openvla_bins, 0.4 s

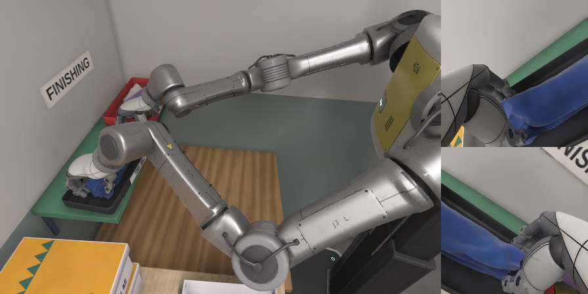R -282 -39 816, -13 75 65, -98 -21 4, 32, tips 15 27 134, 25 75 135, 7 75 135, -12 75 132. L -316 105 652, -12 70 70, 98 19 -2, 31, tips 15 -27 134, 25 -74 135, 6 -75 135, -11 -75 131. Base. Camera 885, 4 -75 -66

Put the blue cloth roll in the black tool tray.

128 125 125 128 128 128 103 128 126 128 128 132 128 128 132 128 128 131 128 128 126 126 128 128 128 101 127 132 128 128 125 128 128 125 128 128 125 128 128 128 128
